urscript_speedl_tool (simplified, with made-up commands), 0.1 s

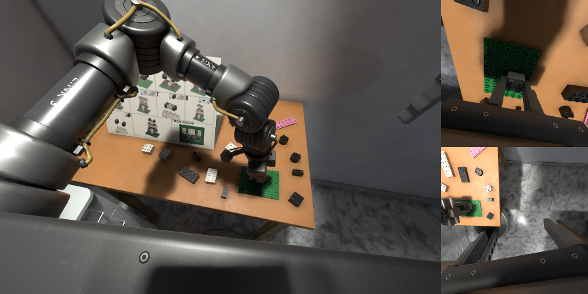R 381 217 213, 0 100 0, 100 0 8, 110. L 127 508 233, 24 97 -4, 18 0 98, 30. Camera 539, 0 83 55, 100 0 0

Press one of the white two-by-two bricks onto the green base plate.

right: speedl(in_tool([0.000, 0.000, 0.000, 0.00, 0.00, 0.00]), a=5)
right: rq_move(0)
left: speedl(in_tool([0.009, 0.005, 0.039, 0.00, 0.00, 0.00]), a=5)
left: rq_move(254)
